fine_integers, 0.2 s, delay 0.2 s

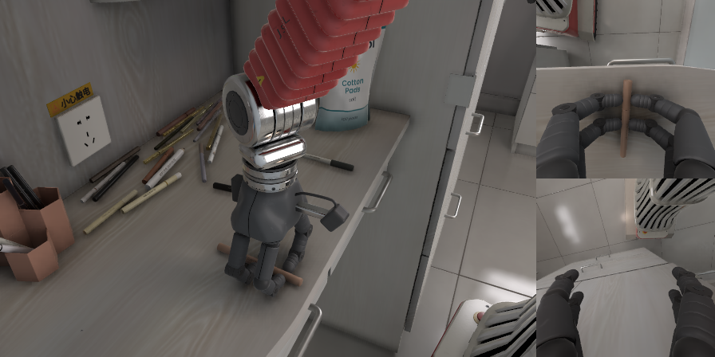R 306 -243 970, 0 0 -100, 0 100 0, 126, tips 18 -74 147, 18 74 147, -18 74 147, -18 -74 147. L 415 507 747, 0 0 -100, -13 99 0, 9, tips 18 13 131, 18 -11 131, -18 -12 131, -18 12 131. Camera 158 830 1178, 52 -64 -57, -79 -62 -2
30632,-24274,97001,6,-31393,-2,12610,1842,-7381,14668,1842,7363,14674,-1842,7363,14674,-1842,-7363,14674,41487,50738,74737,-2101,31325,10,881,1842,1342,13058,1842,-1139,13056,-1842,-1202,13069,-1842,1179,13070

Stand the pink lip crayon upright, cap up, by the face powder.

30659,-24240,96996,6,-31395,4,12610,1842,-7381,14668,1842,7362,14675,-1842,7362,14674,-1842,-7362,14675,41396,50820,74894,-2312,31322,-1,0,1842,850,12770,1842,-346,12578,-1842,-325,12566,-1842,306,12568
